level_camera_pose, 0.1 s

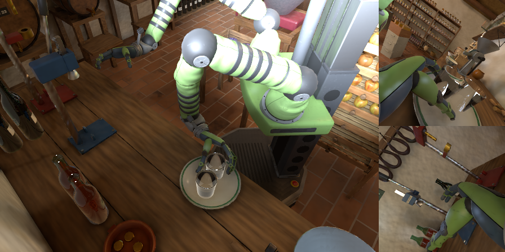R -311 576 867, -3 -4 -100, -100 -1 3, 113, tips 15 -23 143, 23 105 144, 6 105 144. L 78 774 492, -8 36 -93, -98 14 14, 94, tips 15 14 145, 23 -95 143, 6 -95 144. Camera 810, -1 74 68, 100 1 0
R422644467497496400400499503113t500500500i500500500m500500500 L519693373492536407402514514094t500500500i500500500m500500500

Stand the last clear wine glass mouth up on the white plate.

Rt500499500 L521692375492536407402514514094m500499500
